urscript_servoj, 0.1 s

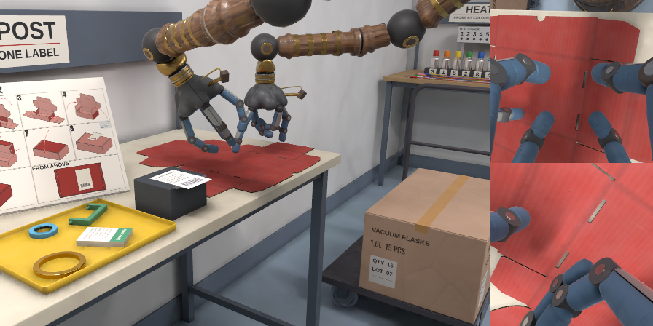R joints 9 50 -66 60 43 -89 -35, 758 -16 897, -1 -4 -100, 20 98 -5, 175, tips 0 -70 179, -25 0 112, 0 125 171, 17 0 147. L joints 36 62 -83 52 95 -94 -24, 717 235 966, -39 -42 -82, -77 64 3, 66, tips 0 43 179, 43 0 179, 0 -43 179, -43 0 179. Torso joints 533. Base. Camera -36 1197 1264, 56 -78 -29, -81 -59 0
servoj([0.1644, 0.8703, -1.1487, 1.0434, 0.7469, -1.5523, -0.6193]) # right
rq_move(26) # right
set_thumb([0.000, -0.070, 0.179]) # right
set_index([-0.025, 0.000, 0.112]) # right
set_middle([0.000, 0.125, 0.171]) # right
set_ring([0.017, 0.000, 0.147]) # right
servoj([0.6235, 1.0825, -1.4514, 0.9134, 1.6541, -1.6344, -0.4144]) # left
rq_move(169) # left
set_thumb([0.000, 0.043, 0.179]) # left
set_index([0.043, 0.000, 0.179]) # left
set_middle([0.000, -0.043, 0.179]) # left
set_ring([-0.043, 0.000, 0.179]) # left
set_torso([0.533])
set_base([0.000, 0.000, 0.0000])

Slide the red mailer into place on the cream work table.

servoj([0.1395, 0.8606, -1.1498, 0.9929, 0.7290, -1.5202, -0.6088]) # right
set_index([-0.026, 0.000, 0.113]) # right
set_ring([0.020, 0.000, 0.142]) # right
servoj([0.6196, 1.0802, -1.4506, 0.9046, 1.6517, -1.6320, -0.4199]) # left
rq_move(196) # left
set_thumb([0.000, 0.031, 0.179]) # left
set_index([0.031, 0.000, 0.179]) # left
set_middle([0.000, -0.031, 0.179]) # left
set_ring([-0.031, 0.000, 0.179]) # left
set_base([0.000, 0.000, -0.0001])
